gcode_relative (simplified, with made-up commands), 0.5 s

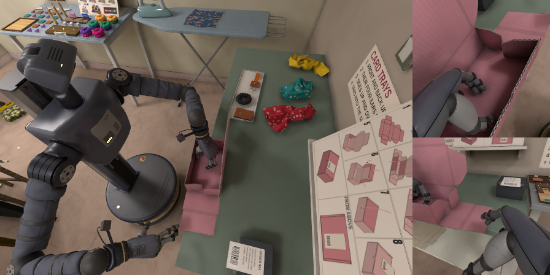R 448 -281 851, 7 66 -75, 98 8 17, 96, tips 15 -12 123, 23 106 124, 6 100 126, -10 40 66, -21 39 60. L 516 26 826, -26 -9 -96, -87 46 19, 50, tips 15 -15 124, 24 -79 126, 6 -81 126, -10 -40 66, -21 -39 60. Base. Camera 678 -343 1605, -19 53 -83, 96 27 -6

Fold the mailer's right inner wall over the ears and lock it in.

T1 G91 G1 X-4.2 Y-12.0 Z-18.5 A0.7 B-0.2 C-0.5 S95.1
T1 M100 (thumb) 0.0 4.7 0.6
T1 M100 (index) -0.5 -4.1 1.0
T1 M100 (middle) -0.4 -4.5 -0.5
T2 G91 G1 X0.0 Y0.0 Z0.0 A0.0 B0.0 C0.0 S53.6
T2 M100 (middle) 0.1 1.2 -0.6
